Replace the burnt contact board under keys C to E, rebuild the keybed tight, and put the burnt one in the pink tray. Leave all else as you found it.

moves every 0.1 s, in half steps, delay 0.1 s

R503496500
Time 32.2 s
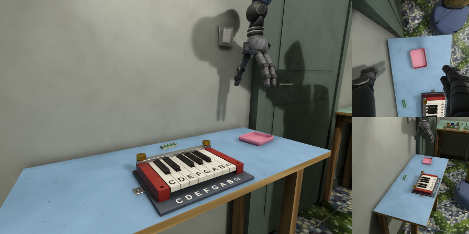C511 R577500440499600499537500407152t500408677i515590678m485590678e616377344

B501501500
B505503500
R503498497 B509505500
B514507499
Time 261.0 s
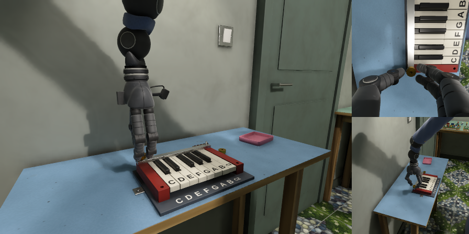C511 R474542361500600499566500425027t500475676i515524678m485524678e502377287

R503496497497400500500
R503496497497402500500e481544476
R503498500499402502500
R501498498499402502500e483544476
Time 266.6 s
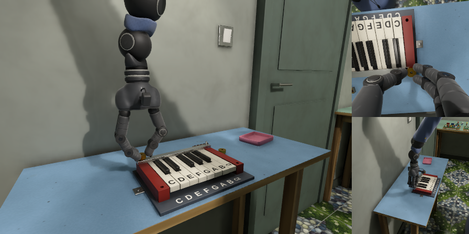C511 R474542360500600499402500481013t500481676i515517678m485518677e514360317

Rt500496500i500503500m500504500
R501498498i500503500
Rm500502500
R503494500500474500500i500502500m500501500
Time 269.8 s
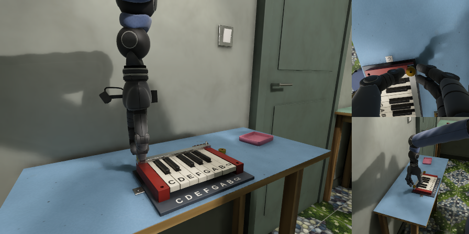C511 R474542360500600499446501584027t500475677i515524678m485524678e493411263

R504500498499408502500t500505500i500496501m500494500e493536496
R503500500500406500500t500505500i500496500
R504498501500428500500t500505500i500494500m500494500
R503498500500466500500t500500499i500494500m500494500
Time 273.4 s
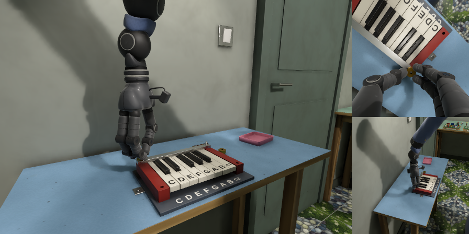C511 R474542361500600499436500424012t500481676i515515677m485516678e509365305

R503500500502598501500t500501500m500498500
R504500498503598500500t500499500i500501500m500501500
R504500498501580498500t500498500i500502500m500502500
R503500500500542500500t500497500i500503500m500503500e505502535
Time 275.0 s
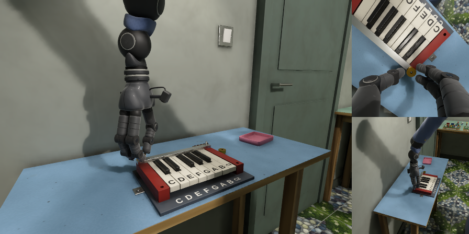C511 R474542361500600500490500400026t500475676i515523678m485524678e506370297

R501496498497404500500
R501498498499402502500
R501496498500400500500e479540465
R501496498500402500500
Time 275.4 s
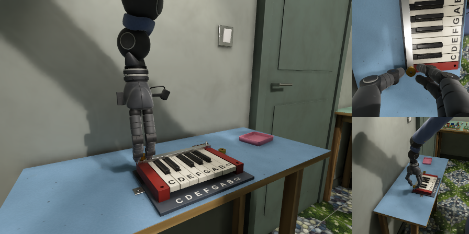C511 R474542361500600499554499416027t500474677i515524678m485524678e502377287

R501496498499404502500
R503498500499402502500
R503498497499400502500e482542475
R503496497500402500500
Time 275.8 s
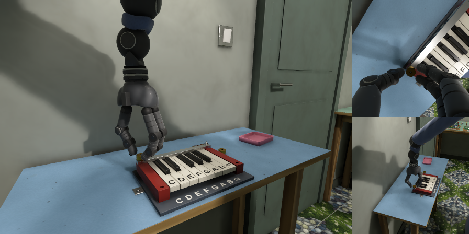C511 R474542361500600499597500475027t500474677i515524678m485524678e498385279

R503496500500402500500
R503498497497402500500e485544483
R501496498497402500500
R503496500499402502500e487542484
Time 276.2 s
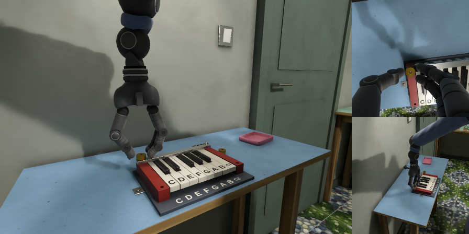C511 R474542360500600499582500557027t500474677i515524678m485524678e496394272

R503496497499402502500
R504498498500402500500e489544486
R504498498500402500500
R504496498497402500500
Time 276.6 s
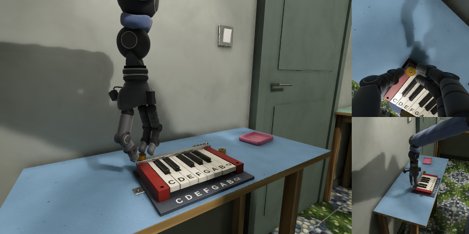C511 R474542360500600500521500598027t500474677i515524678m485524678e494402267

R504498498497404500500e489540494
R503500500500406500500
R504500501500406500500e491542492
R504498498497406500500t500502500m500499500
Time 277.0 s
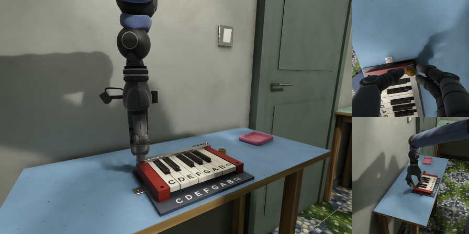C511 R474543360500600499450501587027t500474677i515524678m485524678e493411263

R503498500499404502500t500506500i500495500m500495500
R503500500499406502500e493542496
R503500500500422500500t500506500m500495500
R503498500500458500500t500503500i500495500m500495500
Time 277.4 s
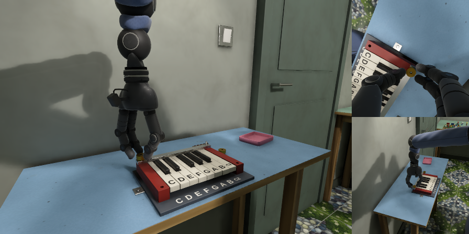C511 R475543360500600499407500536018t500479677i515520678m485520678e492418260

Rt500501499i500495500m500495500
Rm500500499
Ri500499500m500500499
R503498500500514500500t500508497i500497498m500495498e498494512
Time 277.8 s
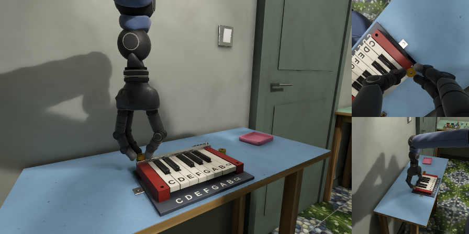C511 R475543360500600499405500531017t500479677i515517678m485519678e492419260

R503498500500552500500t500515495i500492497m500489497
R503496500500584500500t500518494i500489496m500486496
R501496498502594501500t500518493i500488496m500488496e503468515
R500496500503594500500i500488495
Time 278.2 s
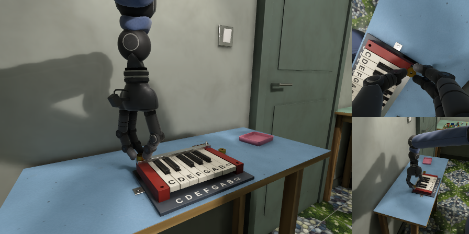C511 R475543360500600499428501569011t500482676i515515677m485516677e492413263

R500496500501594498500
R500498500502596501500e502470523
R502498501502594501500
R502496501502598501500
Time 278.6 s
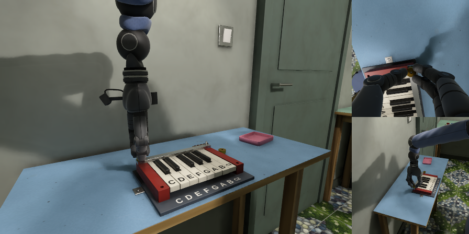C511 R474543360500600499492501600011t500482676i515515677m485515677e493405267

R502498501503598500500e505470525
R502498501501598498500
R502496501501598498500
R503498503503600500500e506468528
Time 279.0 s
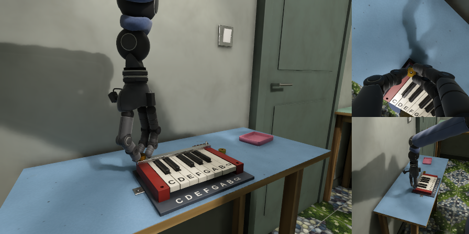C511 R474543360500600498569501572011t500482676i515515677m485515677e495397272

R504498501503598500500
R504498501503600500500
R504496501503600500500e509468533
R504498501503598500500
